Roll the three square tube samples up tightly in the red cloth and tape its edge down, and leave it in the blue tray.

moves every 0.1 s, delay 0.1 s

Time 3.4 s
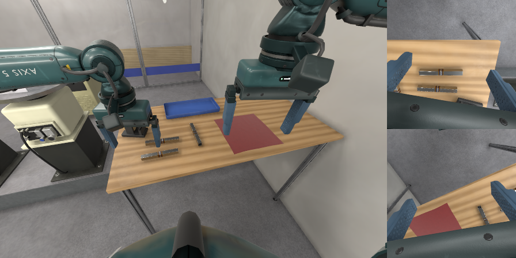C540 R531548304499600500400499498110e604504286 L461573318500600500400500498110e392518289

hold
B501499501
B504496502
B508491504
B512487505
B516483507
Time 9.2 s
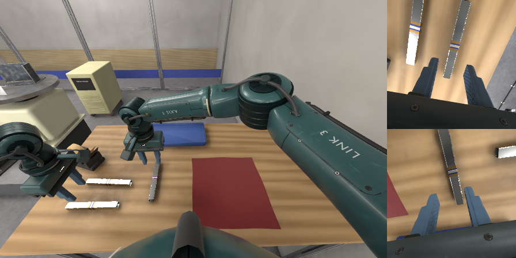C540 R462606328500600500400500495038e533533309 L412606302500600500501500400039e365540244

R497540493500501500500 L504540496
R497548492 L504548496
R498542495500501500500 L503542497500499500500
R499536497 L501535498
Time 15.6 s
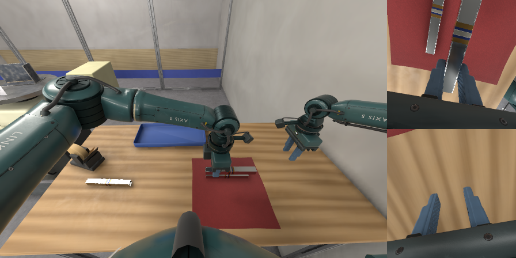C540 R597609340500600500500500600036e624533273 L520607317501600500500500400019e446535311

hold
hold
L502520499
L504541497
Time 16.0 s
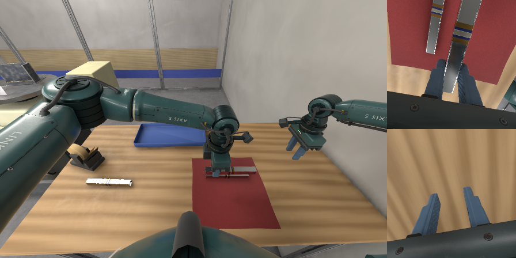C540 R597609340500600500500500600036e624533273 L520612317501600500500500400019e446536311

L505552495
L505547498
L503534504500500500500
L501521510500500500510
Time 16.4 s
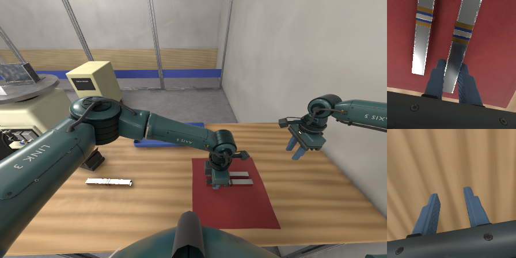C540 R597609340500600500500500600036e624533273 L522628316500600500500500400019e451547311

L500509509501500500508
hold
hold
L499497500
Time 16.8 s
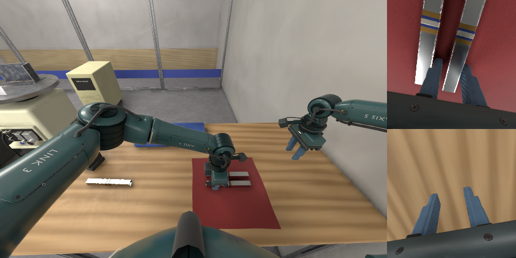C540 R597609340500600500500500600036e624533273 L522631319500600500500500400027e452549310

L500481500
L499464500
L491459500
L480464500499501500503
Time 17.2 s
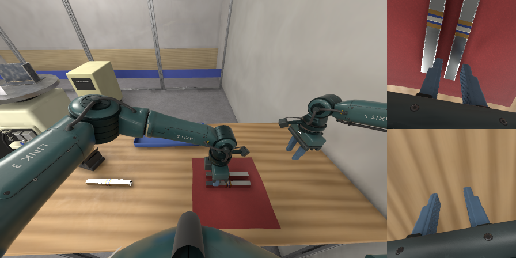C540 R596609340500600500500500600036e624533273 L521619319500600501500501400027e448542311

L465475501
L453485502499500500505e455483497
Re499496502 L447491501e450486493
L447492501500501501508
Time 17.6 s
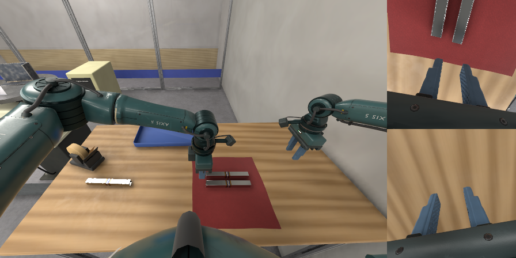C540 R597609340500600500500500600036e624532273 L503610320501600500499500400030e430534310

L447491501
L447492501
L447492502499500500500
L446494502499501500503
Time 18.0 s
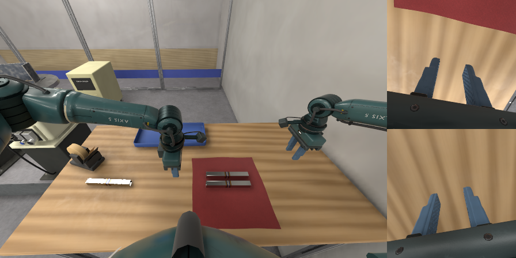C540 R596609340500600500500500600036e624531274 L478607321501600500498500400038e410532304

L446495502
L446496501
L447497501e461498469
L447499502500501500500e464499467
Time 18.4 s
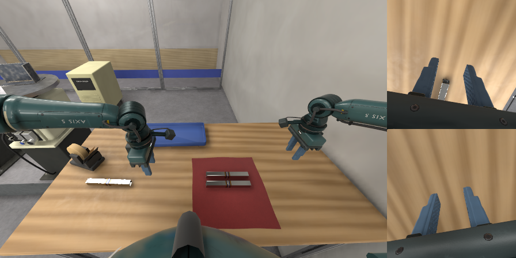C540 R597609340500600500500500600036e624531274 L459606322501600500497500400038e391531292

L447500502e466501465
L446500501e469504464
L446500502e474503465
L446500502500501501500
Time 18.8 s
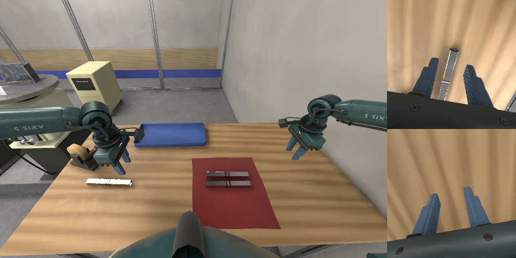C540 R597609340500600500500500600036e624532274 L436606323501600501496501400038e378532277

L446500502
L449500502
L468501501
L488500500
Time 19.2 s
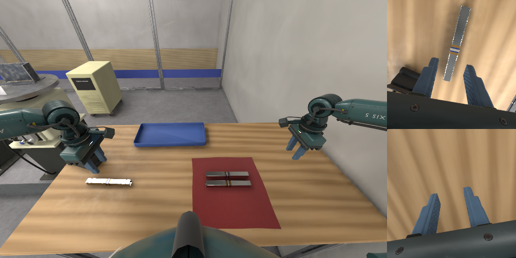C540 R597609340500600500500500600036e624531274 L417606324501600501495501400038e372535265

hold
hold
hold
hold
L501500501
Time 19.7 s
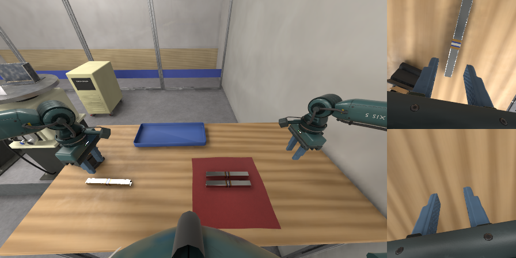C540 R597609340500600500500500600036e624531273 L416605324500600501495501400038e371535265

hold
hold
hold
L504516496
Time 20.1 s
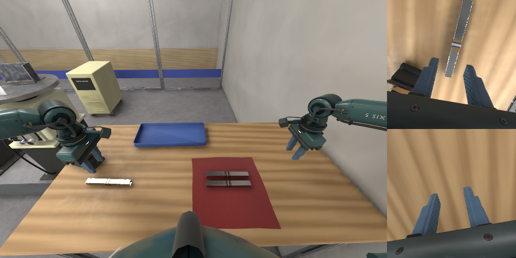C540 R597609340500600500500500600036e624531273 L417605324500600501495501400038e372535265

L508532492
L507536493
L503530497
L501527499
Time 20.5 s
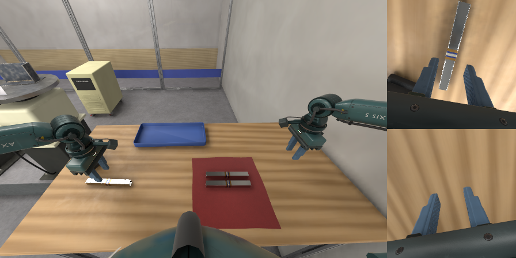C540 R596609340500600500500500600036e624531274 L419620322500600500496500400038e372538267

L500526500e505504509
L500526501
L500524501
L500516499
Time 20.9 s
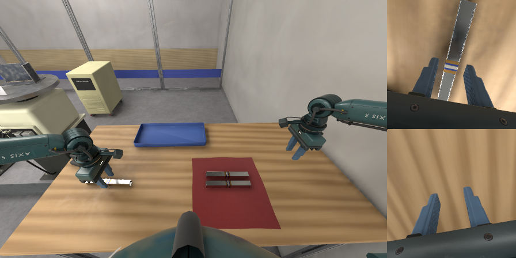C540 R596609340500600500500500600036e624531274 L419629322500600500496500400038e374541271

L500506500500500500500
hold
L500500500500500500462
hold
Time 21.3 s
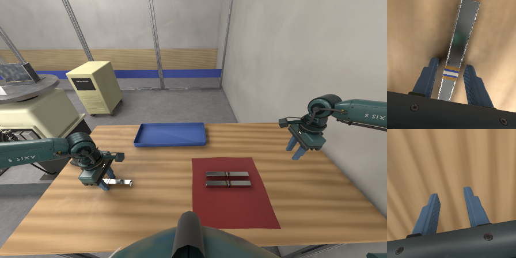C540 R597609340500600500500500600036e624531274 L419631322500600500495500400034e374541271

hold
hold
hold
hold
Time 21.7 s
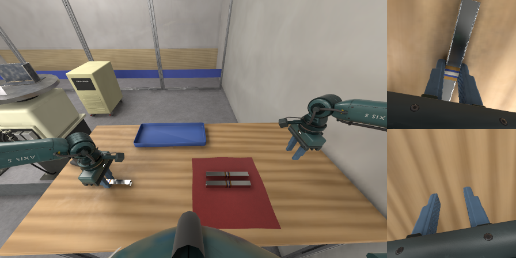C540 R596609340500600500500500600036e624531274 L419631322500600500496500400019e374541271

L500496500
L502478500
L507460500
L520462498
L534477496
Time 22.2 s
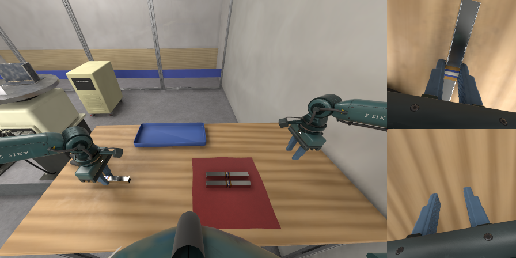C540 R597609340500600500500500600036e624531274 L421620322500600501496501400019e373538270

L546491495
L553498494e522494534
L556501493500499500500
L557500494
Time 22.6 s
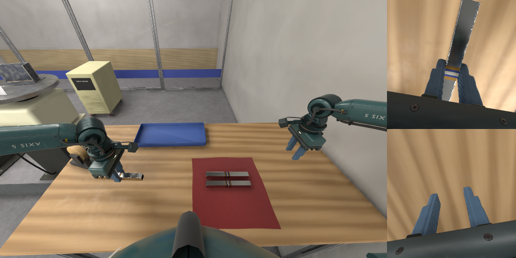C540 R596609340500600500500500600036e624531274 L443617319500600500496500400019e382536283

L557501494
L557501494
L557501494500499499500e541502533
L556501494e546500531
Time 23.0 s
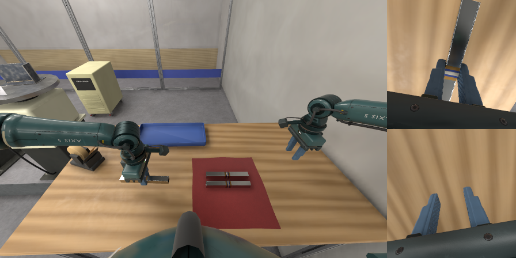C540 R597609340500600500500500600036e624531274 L467617316500600500497500400019e398537297

L556500494e549502528
Re500500500 L557500494
L557501494500499500500
L556501494
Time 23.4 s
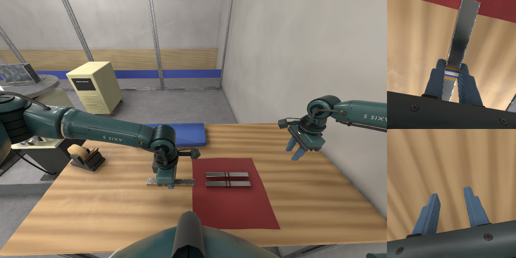C540 R597610340500600500500500600036e624532274 L488618313500600500498500400019e419540308

L557500493
L557501493
L556501494
L557501494501499499500
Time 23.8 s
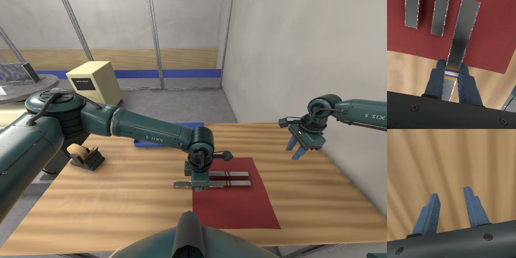C540 R596609340500600500500500600036e624531274 L515618309500600499499499400019e442543311

L556501494
L553500495
L534500497
hold
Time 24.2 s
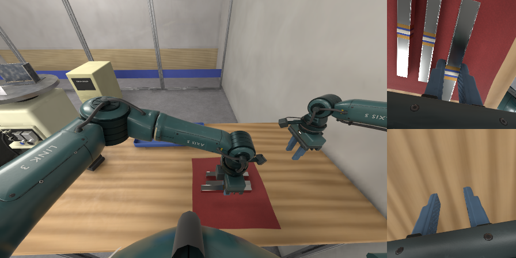C540 R596609340500600500500500600036e624531274 L535619307500600500499500400019e461546309

L500500501
hold
hold
hold
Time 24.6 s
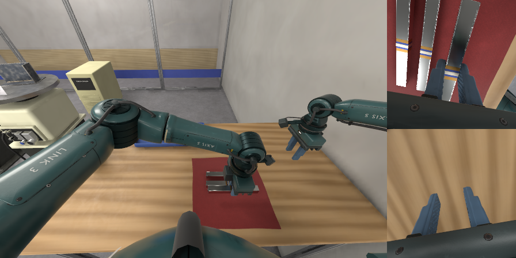C540 R597609340500600500500500600036e624531274 L535619307501600500499500400019e461546309

L499517499
L499532500
L499530505
L500517512
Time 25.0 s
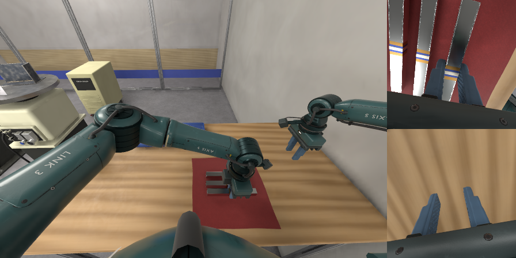C540 R597609340500600500500500600036e624532274 L535627307500600500500500400019e462551308

L500507517500500500500
L500504518500500500510
L500501513500500500508
hold
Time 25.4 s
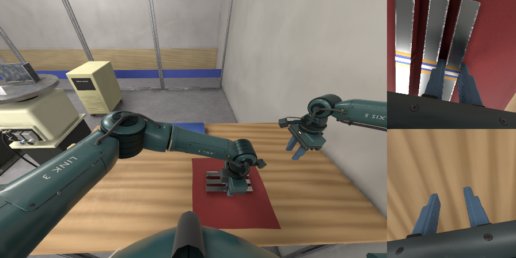C540 R597609340500600500500500600036e624531274 L535630313500600500500500400024e463553308

hold
hold
hold
L500498500
L500486501
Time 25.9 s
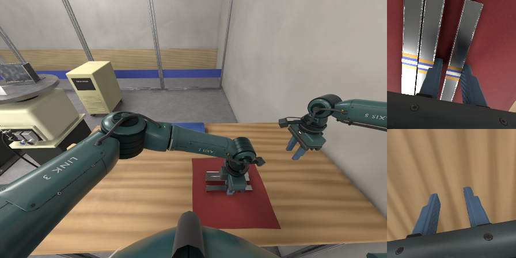C540 R597609340500600500500500600036e624531274 L535630314500600500500500400027e463552308

L500475502500500500515
L500479503
L500491504500500500526
L500499506
